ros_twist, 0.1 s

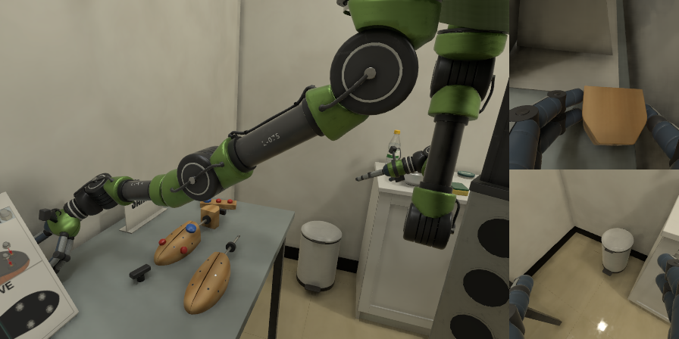R 343 -438 151, 74 -34 -57, -42 -91 0, 126, tips 0 -75 146, 12 74 147, -12 74 147. L 650 624 50, -37 64 -68, 87 49 0, 56, tips 0 55 146, 12 -19 147, -12 -19 147. Base. Camera -162 709 543, 68 -66 -32, -69 -73 5

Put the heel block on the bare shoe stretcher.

right_twist: {linear: {x: 0.000, y: 0.000, z: 0.000}, angular: {x: 0.00, y: 0.00, z: 0.00}}
right_gripper: {position: 0.126}
right_thumb: {thumb_x: 0.000, thumb_y: 0.000, thumb_z: 0.000}
right_index: {index_x: 0.000, index_y: 0.000, index_z: 0.000}
right_middle: {middle_x: 0.000, middle_y: 0.000, middle_z: 0.000}
left_twist: {linear: {x: -0.018, y: -0.018, z: 0.015}, angular: {x: 0.00, y: 0.00, z: 0.00}}
left_gripper: {position: 0.040}
left_thumb: {thumb_x: 0.000, thumb_y: -0.052, thumb_z: 0.000}
left_index: {index_x: 0.000, index_y: 0.022, index_z: -0.018}
left_middle: {middle_x: 0.000, middle_y: 0.019, middle_z: -0.014}
cmd_vel: {linear: {x: 0.000, y: 0.000}, angular: {z: 0.00}}
